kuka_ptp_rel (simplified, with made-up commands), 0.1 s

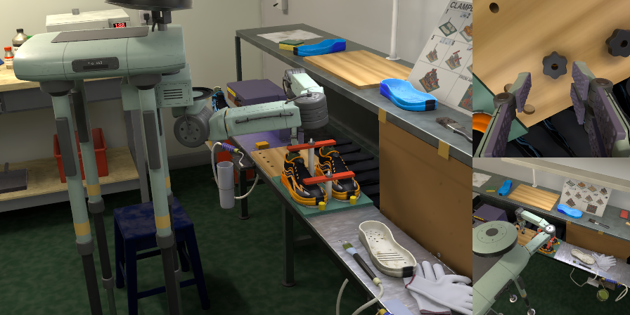R joints 18 97 -87 110 -82 91 -66, 601 281 86, 0 -1 -100, 38 93 -1, 46. Torso joints 612. Base. Camera 209 -1671 859, 8 92 -38, 99 -10 -5

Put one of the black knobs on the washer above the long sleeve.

PTP_REL {A1 -0.38, A2 -0.21, A3 -0.44, A4 -0.28, A5 -0.32, A6 -0.19, A7 -0.08}
GRIP(47.2)
